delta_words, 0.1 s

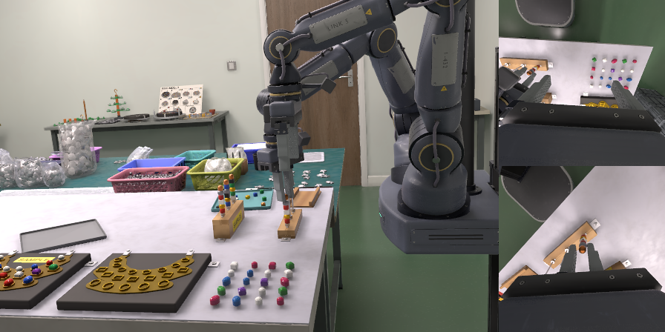R 60 341 1238, 5 100 2, -74 5 -67, 19. L 65 218 1069, 0 100 0, -23 0 -97, 110. Base. Camera 1297, -2 21 98, 100 8 0

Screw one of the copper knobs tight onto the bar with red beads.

R up 1 near 1 tipnear 2 ccw 31 tipleft 2 L right 0 ccw 2 B500500500
